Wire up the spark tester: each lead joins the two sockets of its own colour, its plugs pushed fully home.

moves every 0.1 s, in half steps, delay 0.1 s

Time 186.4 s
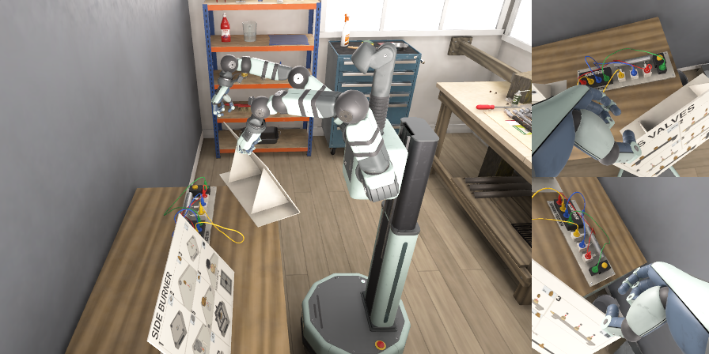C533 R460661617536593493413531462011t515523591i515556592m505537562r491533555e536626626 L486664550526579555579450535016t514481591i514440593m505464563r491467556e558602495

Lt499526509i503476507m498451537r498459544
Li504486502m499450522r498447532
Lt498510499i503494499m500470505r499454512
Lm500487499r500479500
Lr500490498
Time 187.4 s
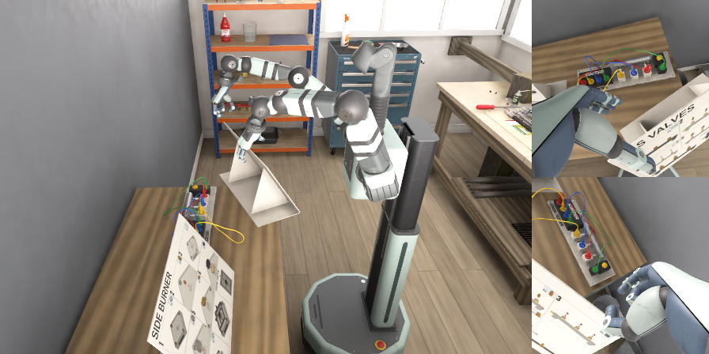C533 R460661617536593493413531462015t515521594i514560597m505536567r491533557e536626626 L486664550526579555579450535081t513510603i517415605m503411605r489410602e558602495

Rt499475504i504521502m499546527r498551536
Rt498486499m500534510r499546517
Rm500518500
Rr500513499
Rr500508499
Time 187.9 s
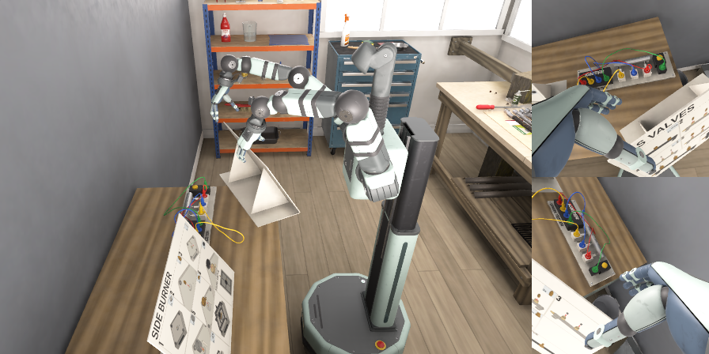C533 R460661617536593493413531462081t513490603i518588605m503586606r489582603e536626626 L486664550526579555579450535081t513510603i517415605m503411605r489410602e558602495

hold
hold
hold
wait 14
R512530493500498500500t500507501i500498500m500498500r500498500 L514528507t500498501i500501500m500503500r500503500
R521564487t500509501i500495500m500495500r500495500 L526558515500498500500t500496501i500503500m500505500r500505500
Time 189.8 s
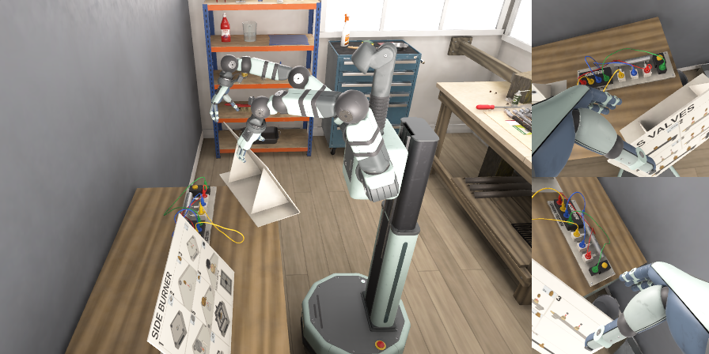C533 R460661617536593493413531462081t513490603i518587605m503589605r489590602e536626626 L486664550526579555579450535081t513510603i517415605m503411605r489410602e558602495

R527580487500498500500t500508501i500496500m500495500 L530574526502496499500t500496501i500502500m500505500r500505500
R530578490t500506500i500500499m500495500r500495500 L529572534503496501500t500495501i500499499m500505500r500505500
R527566493500498500500t500505500i500502499m500495500r500495500 L522560532i500497498m500505500r500505500
R522546495t500505500i500503498m500495500r500495500 L514540524m500505500r500505500
R512526497t500506500i500508498m500495500r500495500 L510520513i501492498m500505500r500505500
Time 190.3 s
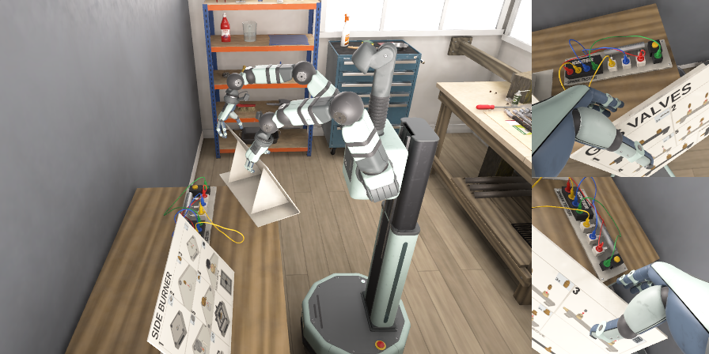C533 R466680614536593494414531460067t513501604i517579607m503583605r490583602e540619620 L492681557524579556579450536073t513505605i517421607m503418605r489418602e555604497

R506506498t500506500m500495500r500495500 L506506504t500498499m500505500r500505500
Rt500505500m500495500r500495500 Lt500498499m500505500r500505500
Rt500505500m500495500r500495500 Lt500497499m500505500r500505500
R504498498t500504500m500495500r500495500 Lt500495500i500499500m500505500r500505500
Rt500504500m500495500r500495500 Lt500494500m500505500r500505500
